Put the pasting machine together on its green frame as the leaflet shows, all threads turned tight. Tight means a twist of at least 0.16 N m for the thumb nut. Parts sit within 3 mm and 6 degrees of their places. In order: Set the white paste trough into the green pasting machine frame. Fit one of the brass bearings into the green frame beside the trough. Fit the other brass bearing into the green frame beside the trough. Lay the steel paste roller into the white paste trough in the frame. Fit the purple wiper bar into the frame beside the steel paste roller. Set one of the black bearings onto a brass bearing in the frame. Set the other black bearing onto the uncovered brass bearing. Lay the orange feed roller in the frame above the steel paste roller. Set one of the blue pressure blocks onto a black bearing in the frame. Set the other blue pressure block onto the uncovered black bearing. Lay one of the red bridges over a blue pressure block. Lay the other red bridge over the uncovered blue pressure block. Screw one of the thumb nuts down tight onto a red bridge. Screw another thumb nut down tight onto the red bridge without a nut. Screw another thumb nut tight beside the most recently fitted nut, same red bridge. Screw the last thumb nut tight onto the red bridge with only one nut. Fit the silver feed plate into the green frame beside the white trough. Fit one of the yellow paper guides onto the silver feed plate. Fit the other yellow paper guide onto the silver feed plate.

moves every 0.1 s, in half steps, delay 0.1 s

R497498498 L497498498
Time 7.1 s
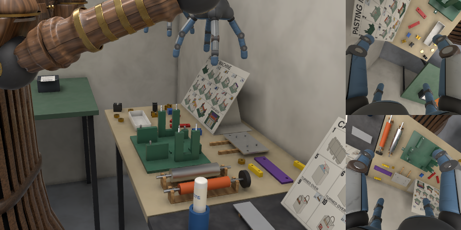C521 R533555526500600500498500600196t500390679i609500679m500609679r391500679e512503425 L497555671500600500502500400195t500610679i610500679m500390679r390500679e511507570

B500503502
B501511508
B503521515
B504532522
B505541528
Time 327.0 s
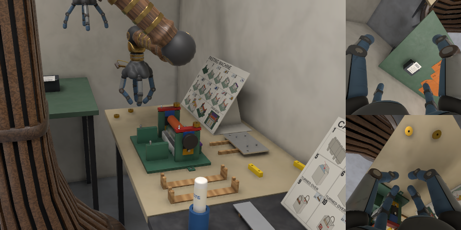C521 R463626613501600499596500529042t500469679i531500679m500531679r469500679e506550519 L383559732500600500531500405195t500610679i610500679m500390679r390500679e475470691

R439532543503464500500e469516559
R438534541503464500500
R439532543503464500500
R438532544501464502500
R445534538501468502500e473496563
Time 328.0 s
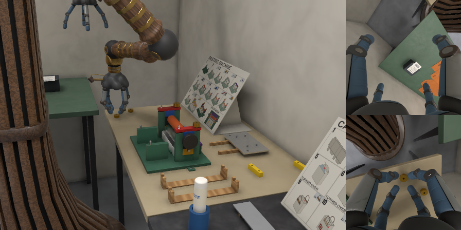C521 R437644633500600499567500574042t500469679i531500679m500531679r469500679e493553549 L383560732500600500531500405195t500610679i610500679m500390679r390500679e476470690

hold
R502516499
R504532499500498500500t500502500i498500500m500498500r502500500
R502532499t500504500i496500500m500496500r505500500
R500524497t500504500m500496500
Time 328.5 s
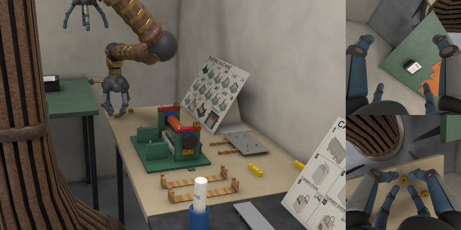C521 R437648633500600500567500574041t500470679i531500679m500530679r470500679e492554548 L383560732500600500531500405195t500610679i610500679m500390679r390500679e476470691

R499512496t500504500i496500500m500496500r505500500
R500502497t500504500i496500500m500495500r505500500
Rt500504500i496500500r505500500
Rt500504500i495500500m500495500r505500500
Rt500504500i495500500m500495500r505500500
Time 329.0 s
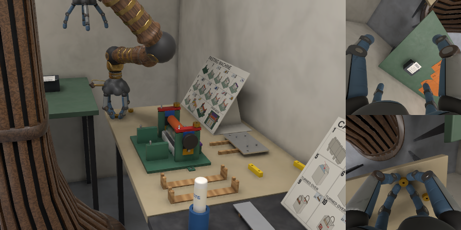C521 R437651633500600500567500575028t500476679i525500679m500524679r477500679e491555548 L383559732500600500531500405195t500610679i610500679m500390679r390500679e476470691

Rt500505500i495500500m500495500r505500500
Rt500501499i499500499m500499499r502500499
R499502496t500503498i494500497m500494497r506500497
R499488496t500506496i490500494m500490494r510500494
R500472494t500508496i488500494m500488494r512500494e513486502
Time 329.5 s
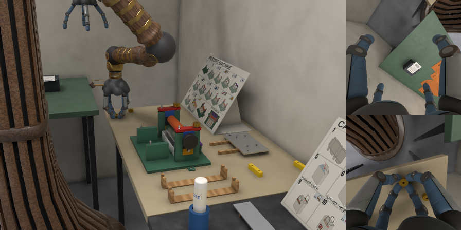C521 R437651633500600500566500575023t500479679i522500679m500521679r480500679e491555548 L383560732500600500531500405195t500610679i610500679m500390679r390500679e476470691

R514462482500492500500m500489494e529478493
R528460468500480500500r511500494e541474477
R541458453500472500500e553466464
R552458444500468500500m500490495e561456457
R556458440500466500500e564450454
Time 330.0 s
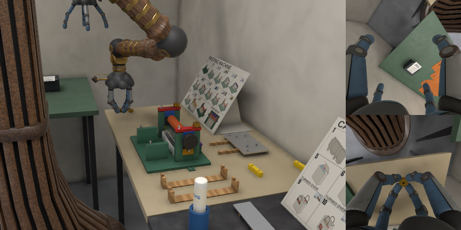C521 R445640625500600501553499585021t500479678i522500678m500520678r481500678e501549542 L383559732500600500531500405195t500610679i610500679m500390679r390500679e476470691

R555458438497464500500e561446454
R553458440497464500500e557442455
R555456441497466500500e554438452
R556456440497466500500e551436449
R556458440498464501500e549434449
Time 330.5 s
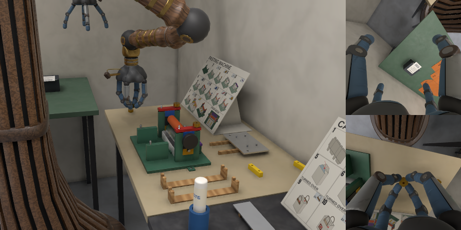C521 R460628609500600501522499597021t500479678i522500678m500520678r481500678e517534528 L383560732500600500531500405195t500610679i610500679m500390679r390500679e475470691

R555458441500464500500e546428449
R555458441499464498500
R556458440497466500500
R553458440498466501500
R553456440499466498500
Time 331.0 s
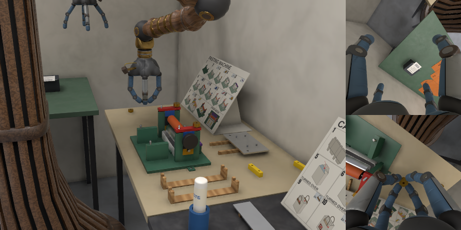C521 R476617592500600501488499599021t500479678i522500678m500520678r481500678e529515512 L383560732500600500531500405195t500610679i610500679m500390679r390500679e475470691

R553458440499466498500e522418446
R552462444498466501500e518418447
R547470448498470501500e510430451
R535486461499478498500
R522500473499486498500
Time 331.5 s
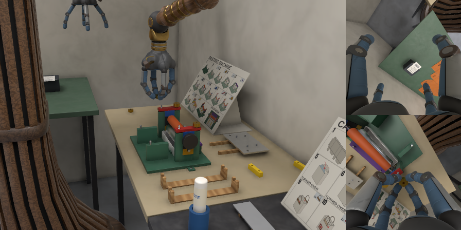C521 R489608578500600501460499592021t500479678i522500678m500520678r481500678e534493495 L383560732500600500531500405195t500610679i610500679m500390679r390500679e475470691

R512518484500492500500
R505528493500496500500
R500520494
R500506497
hold
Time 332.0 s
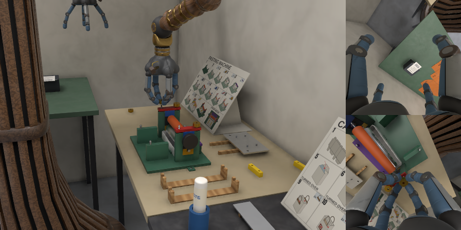C521 R493612575500600500453500588021t500479678i522500678m500520678r481500678e534493492 L383560732500600500531500405195t500610679i610500679m500390679r390500679e475470691

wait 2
R499502498498500501500
R497506500497500503500
R497506500
R499506498
R499508496i489499494
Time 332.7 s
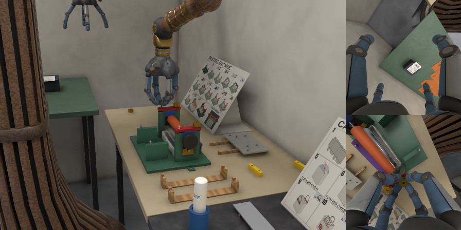C521 R492613575499600499453501588021t500479678i522500678m500520678r481500678e534494493 L383560732500600500531500405195t500610679i610500679m500390679r390500679e475470691

R497508497
R497508497
R499506498
hold
R497500497
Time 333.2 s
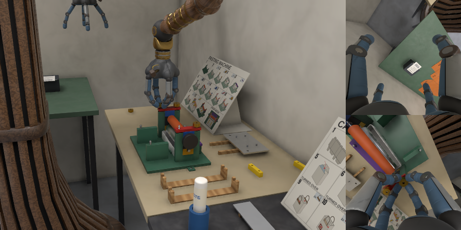C521 R492615575499600499453501588021t500479678i521500678m500520678r481500678e533496494 L383559732500600500531500405195t500610679i610500679m500390679r390500679e475470691

hold
hold
R497500497499546498500e494524487
R497500497499590498500
R497500497500604500500
R497500497500604500500e469574458
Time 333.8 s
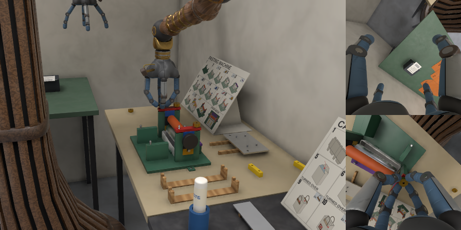C521 R492615575499600498495502600021t500479678i521499678m500520678r481500678e532501490 L383560732500600500531500405195t500610679i610500679m500390679r390500679e475470691

R497500497499604498500
R497500500500606497500
R497500500500606497500e458574468
R497500497499606498500
R499500498499604498500i490501495r511499494
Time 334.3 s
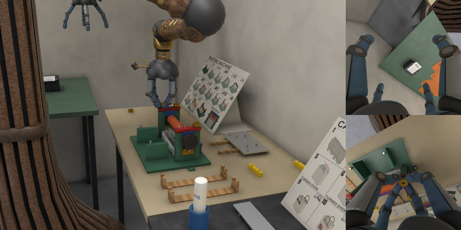C521 R492615575499600498582502557021t500479678i521499678m500520678r480500678e521522478 L383559732500600500531500405195t500610679i610500679m500390679r390500679e475470691

R497500500500604497500e446576481
R497500500499606496500
R499500498499606496500
R499500498500604497500e430576493
R499500498500604497500
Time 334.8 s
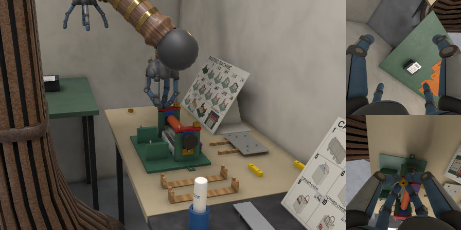C521 R492615575499600498592500461021t500479678i521500678m500520678r480500678e505544472 L383559732500600500531500405195t500610679i610500679m500390679r390500679e475470691

R499500498499606498500e423572506
R500500500497602497500t500506497i492500497m500493497r508499496
R500500500497580497500t500502499i497500499m500498499r503500499
R499500498500558497500t500499500i501500500m500501500r499500500e457536511
R500502497500548497500t500498500
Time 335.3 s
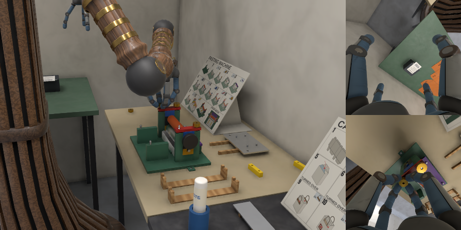C521 R492615575498600498529499404023t500479678i522500678m500521679r479500679e484562474 L383560732500600500531500405195t500610679i610500679m500390679r390500679e475470691

R500500497499544498500t500498500i502500499m500501499r498499499e455532516
R499500498499536498500t500497500i503500500m500502500e446536521
Rt500495500i505500500m500505500r495499500
R497498497499504498500t500496500i504500501m500505500r495500500
hold
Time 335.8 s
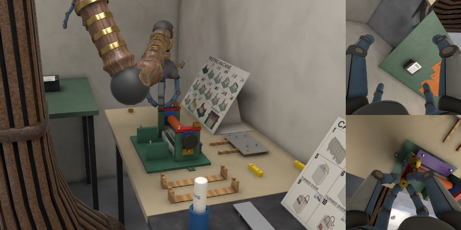C521 R492615575499600498499498400032t500474679i526500678m500525678r475500678e473570477 L383560732500600500531500405195t500610679i610500679m500390679r390500679e475470691

hold
hold
R499500498501454502500
R499500498501410502500
R500500497501396502500e591434479
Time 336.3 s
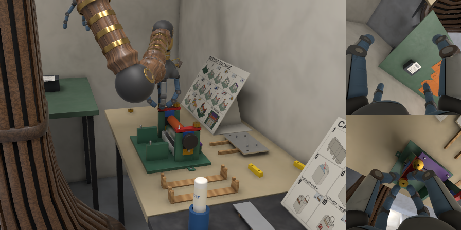C521 R492615575499600498523498403036t500473679i527500679m500528678r472500678e477568476 L383560732500600500531500405195t500610679i610500679m500390679r390500679e475470691

R499498496503396503500
R499498496503396503500e586426491
R499498498503394503500
R499498498501396504500
R497498497500396503500e572420512
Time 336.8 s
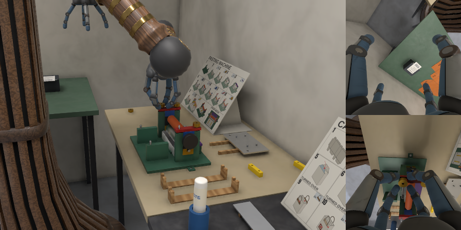C521 R492616575500600498595500468036t500473679i527500679m500528678r472500678e500549472 L383559732500600500531500405195t500610679i610500679m500390679r390500679e475470691

R497498497501396502500
R499498498503396503500e561420518
R499498498501398504500
R500498497500398503500
R500498497501396504500e548424530
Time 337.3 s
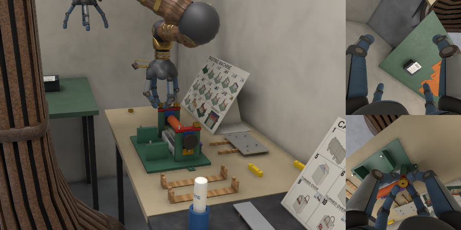C521 R492615575500600498578501563036t500473679i527500679m500528678r472500678e518527477 L383560732500600500531500405195t500610679i610500679m500390679r390500679e475470691

R499500496501396504500
R499498498501396502500e539424538
R499498498501396502500
R499498496500398503500
R497498497500398503500e527430546
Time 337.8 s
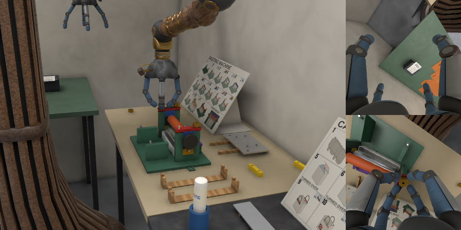C521 R492616575500600498488502599036t500473679i527500679m500528678r472500678e530506487 L383560732500600500531500405195t500610679i610500679m500390679r390500679e475470691

R499498498503396503500
R499498498500396503500e519430552
R500498497500396503500
R499498498501396502500e511436555
R497500497501398502500
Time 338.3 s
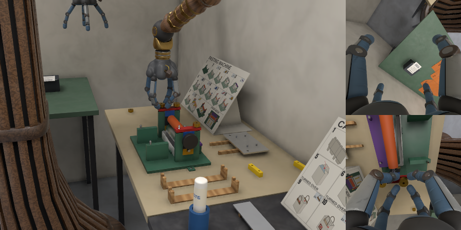C521 R492615575499600498409500542036t500473679i527500679m500528678r472500678e535488501 L383560732500600500531500405195t500610679i610500679m500390679r390500679e475470691

R497498497501398502500e503440558
R500498497501396502500
R500498497500396503500t500502500i498500500m500498500r502500500
R497498497500396503500t500504500i496500500m500496500r504500500e491444569
R497500497501398502500t500504500i496500500
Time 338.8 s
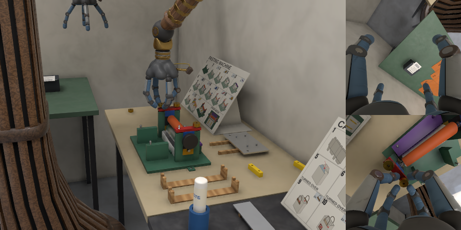C521 R492616575499600498416498446034t500474679i526500679m500527678r473500678e536471517 L383559732500600500531500405195t500610679i610500679m500390679r390500679e475470691

R499500498501404502500t500504500i495500500m500496500r504500500e486446569
R499498496501410502500t500504500i495500500m500496500r504500500e485462553
R499498496502438499500t500504500i499500500m500496500r504500500e498488510
R499502496504476499500t500504500i501500500m500501500r504500500e506520476
R500502494503520500500t500499500m500501500r505500500e514542443
